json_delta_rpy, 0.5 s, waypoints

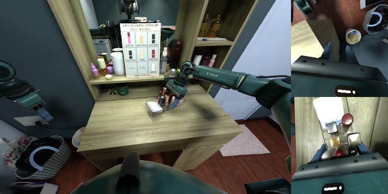R 503 -187 814, -13 39 -91, 95 31 0, 84. L 417 381 881, 0 0 -100, 52 85 0, 42. Base. Head -7 41. Camera 113 -10 1210, 75 -9 -66, -12 -99 0

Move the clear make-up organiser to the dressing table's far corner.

{"right": {"position": {"x": 32.4, "y": -164.3, "z": -1.9}, "rotation": {"roll": 0.0, "pitch": 0.0, "yaw": -13.4}, "grip": 0.67}, "left": {"position": {"x": -0.2, "y": -0.1, "z": 0.9}}}
